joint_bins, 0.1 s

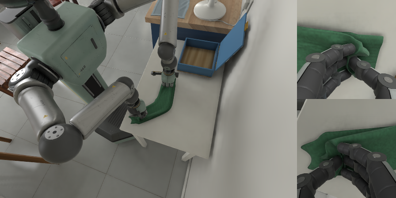R joints 106 20 -114 122 -65 0 139, 409 -56 32, 4 4 -100, 63 77 6, 0, tips 0 -16 144, 23 -4 145, 0 2 147, -23 -4 145. L joints 113 30 -127 114 -66 10 97, 460 196 31, -5 11 -99, -30 95 12, 0, tips 0 12 145, 23 3 145, 0 -6 148, -23 3 145. Torso joints 637. Base. Camera 665 -262 829, -29 34 -89, 87 49 -10

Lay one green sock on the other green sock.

128 128 128 128 128 128 128 0 128 127 128 128 131 128 128 131 129 128 130 128 128 128 128 128 128 128 128 1 128 131 128 128 126 129 128 126 128 128 125 129 128 128 128 128
